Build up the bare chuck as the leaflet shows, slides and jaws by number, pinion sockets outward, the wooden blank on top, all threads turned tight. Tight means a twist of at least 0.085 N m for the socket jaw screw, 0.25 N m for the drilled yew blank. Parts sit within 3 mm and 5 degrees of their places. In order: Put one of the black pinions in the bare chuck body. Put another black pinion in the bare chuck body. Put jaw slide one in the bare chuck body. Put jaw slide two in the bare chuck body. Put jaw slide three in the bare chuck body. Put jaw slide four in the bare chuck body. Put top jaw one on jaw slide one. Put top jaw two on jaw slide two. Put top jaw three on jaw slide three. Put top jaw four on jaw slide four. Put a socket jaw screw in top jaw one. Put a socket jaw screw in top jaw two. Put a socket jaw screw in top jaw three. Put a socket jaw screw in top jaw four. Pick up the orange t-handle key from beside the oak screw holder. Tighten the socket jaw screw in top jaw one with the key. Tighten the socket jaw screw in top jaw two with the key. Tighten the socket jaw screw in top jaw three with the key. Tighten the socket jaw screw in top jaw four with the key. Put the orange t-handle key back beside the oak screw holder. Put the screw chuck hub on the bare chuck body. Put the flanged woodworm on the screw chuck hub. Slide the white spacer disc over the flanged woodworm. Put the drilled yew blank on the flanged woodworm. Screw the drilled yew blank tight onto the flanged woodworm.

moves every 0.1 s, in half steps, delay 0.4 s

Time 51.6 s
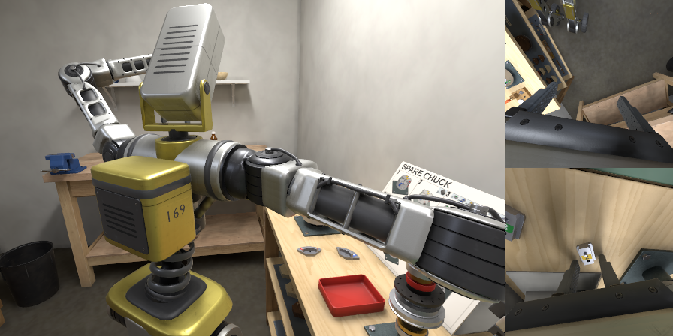C516 R613624343485594530411500455025e558543308 L427526492500600500414500550110e369489453

R500460500500502500500
R502428501500506500500
R500402500500510500500
R500388500500512500500e477490480
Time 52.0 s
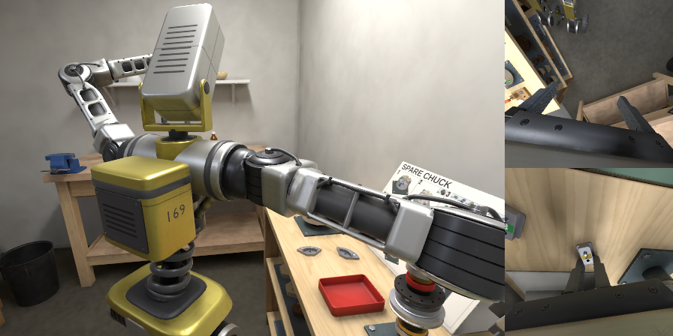C516 R613623343485594530411500455017e557543308 L427526492500600500414500550110e369489453

R500386500499512502500
R501388508502512501500
R497390519502514501500
R489402543500516500500
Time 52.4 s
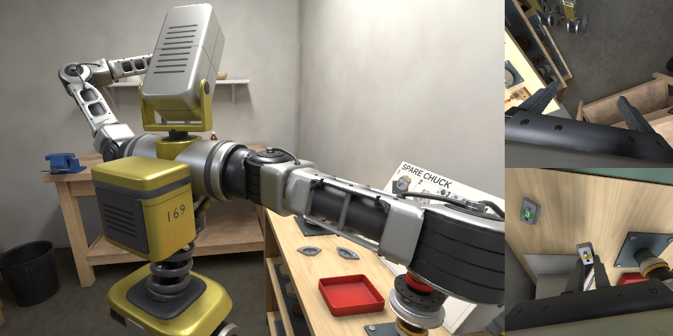C516 R613607343487594531409500459017e554540305 L427526492500600500414500550110e369488453

R483424575500520500500
R478454602502520501500
R473480614502518501500
R471496620500518500500
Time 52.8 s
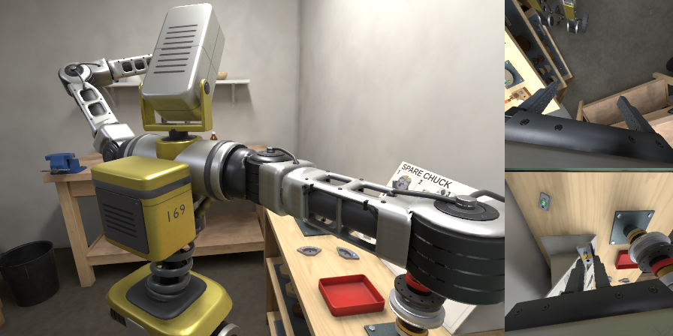C516 R613584346490594532405500469017e551537302 L427526492500600500414500550110e369488453

R471500620500520500500
R471500620502520501500
R471498620503518500500
R471500620501518498500
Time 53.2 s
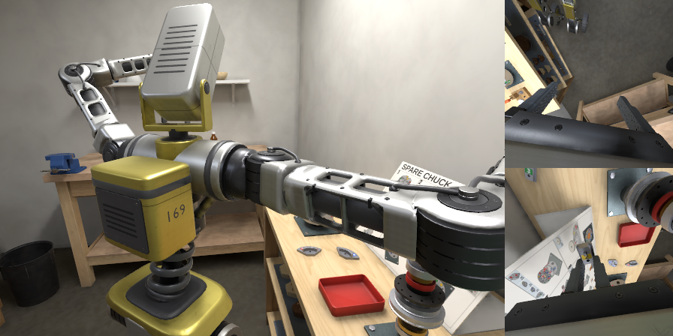C516 R607575370495594533401500484017e555535306 L427526492500600500414500550110e369488453

R471500620500518500500
R472500618502518501500
R472500618502518501500
R471498620500520500500
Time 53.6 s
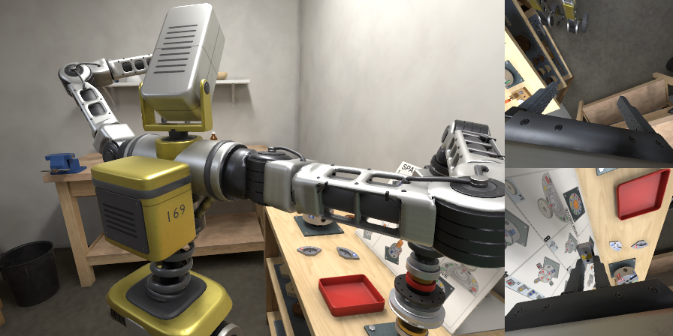C516 R601575393499594534400500496017e562535313 L427526492500600500414500550110e369488453

R471498620500520500500
R472498618501518498500e537508608
R472500618501518498500e527502610
R472500618501518498500e517498615
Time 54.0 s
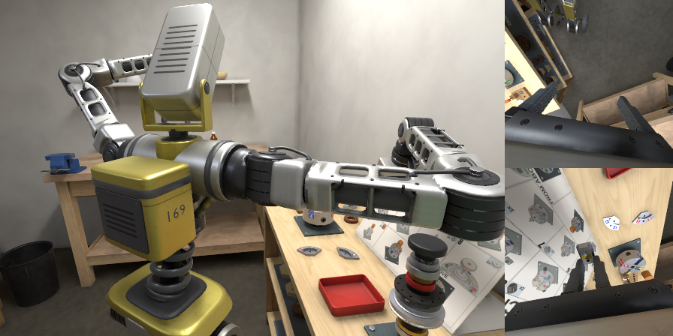C516 R595575418503594533400500509017e574538329 L427526492500600500414500550110e369488453

R471500620500520500500
R471498620500520500500
R471500617501518498500
R471500617501518498500
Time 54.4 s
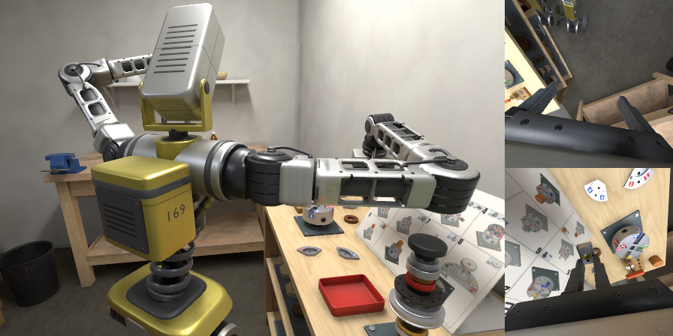C516 R589575443508594533403501522017e582540352 L427526492500600500414500550110e369488453

R472502616503518500500
R476516608502518501500
R479538595500520500500
R484560571501522498500
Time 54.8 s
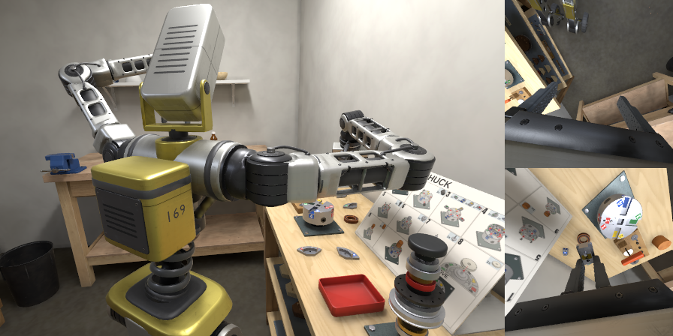C516 R581575472513594531407501537017e579539385 L427526492500600500414500550110e369489453

R492578540501520498500e475526539
R501590514500518500500e487532515
R503594503500518500500
R498582496502514501500
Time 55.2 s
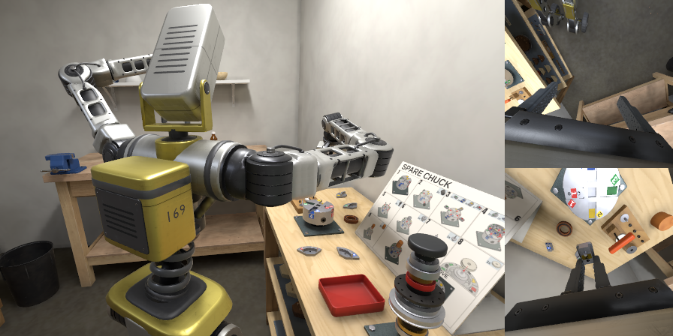C516 R576582492518594529414501551017e570541405 L427526492500600500414500550110e369489453

R494562489500508500500
R494536489
R497514495
hold
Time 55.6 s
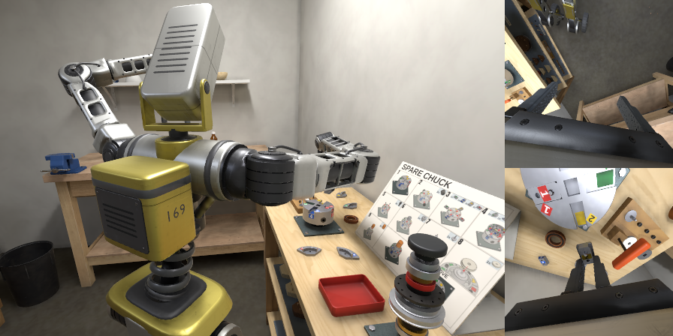C516 R576599494521594526420501560017e568547407 L427526492500600500414500550110e369488453

hold
R500500500
R497500497502500501500
R492498493
